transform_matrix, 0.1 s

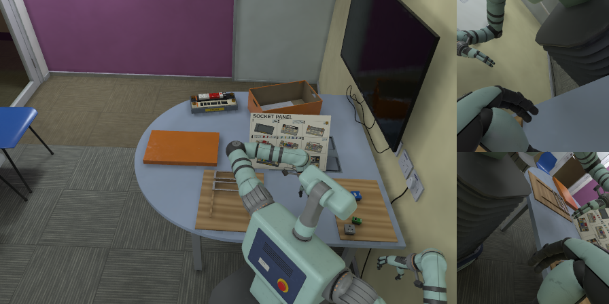R 382 -221 131, 0 0 -100, -17 98 0, 56, tips 13 5 104, 20 74 105, 5 73 105. L 382 220 132, 0 0 -100, 17 99 0, 54, tips 13 -6 104, 20 -73 105, 5 -72 105. Base. Camera -555 -398 1419, 45 57 -68, 79 -61 2
right matrix: -0.985 -0.173 0.002 0.382 -0.173 0.985 -0.002 -0.221 -0.002 -0.002 -1.000 0.131; gripper: 0.056; thumb: 0.013 0.005 0.104; index: 0.020 0.074 0.105; middle: 0.005 0.073 0.105
left matrix: -0.986 0.170 0.001 0.382 0.170 0.986 -0.003 0.220 -0.001 -0.003 -1.000 0.132; gripper: 0.054; thumb: 0.013 -0.006 0.104; index: 0.020 -0.073 0.105; middle: 0.005 -0.072 0.105
base: 0.000 0.000 0.000

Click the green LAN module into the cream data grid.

right matrix: -0.985 -0.173 0.002 0.383 -0.173 0.985 -0.002 -0.222 -0.001 -0.002 -1.000 0.131; middle: 0.006 0.073 0.105
left matrix: -0.986 0.169 0.000 0.383 0.169 0.986 -0.003 0.219 -0.001 -0.003 -1.000 0.131; gripper: 0.053; thumb: 0.012 -0.006 0.104; index: 0.020 -0.073 0.106
base: 0.008 -0.004 0.006
